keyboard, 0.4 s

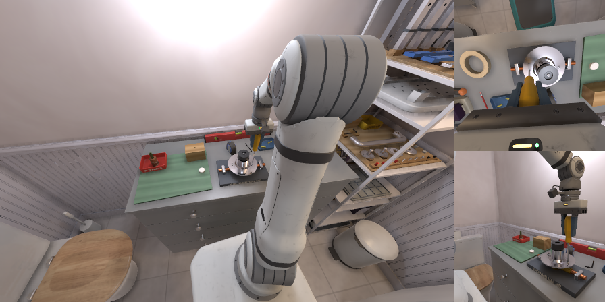R 132 471 522, 0 100 0, -99 0 -14, 27. Base. Camera 664, 0 70 71, 100 0 0

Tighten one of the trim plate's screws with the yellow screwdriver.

> r2 q33 x27
